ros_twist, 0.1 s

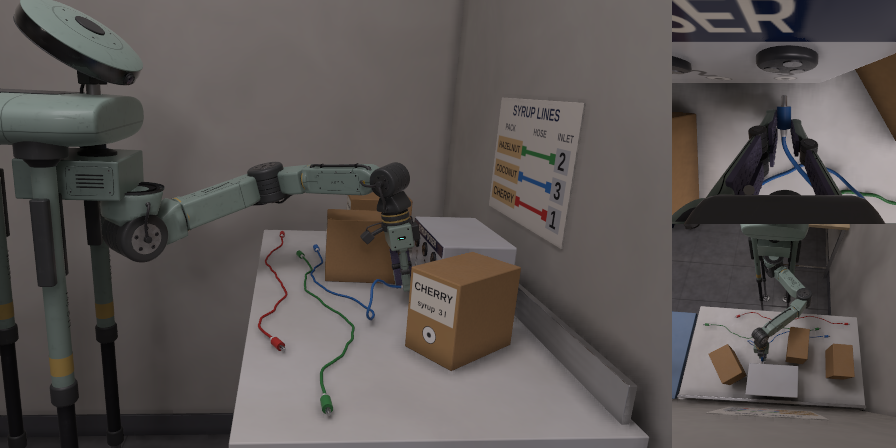R 843 -36 64, 22 0 -98, -2 -100 0, 17. Base. Camera 542 -1194 500, 11 96 -25, 99 -10 5

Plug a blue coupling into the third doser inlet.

twist: {linear: {x: 0.000, y: 0.000, z: 0.000}, angular: {x: 0.00, y: 0.00, z: 0.00}}
gripper: {position: 0.000}
cmd_vel: {linear: {x: 0.000, y: 0.000}, angular: {z: 0.00}}
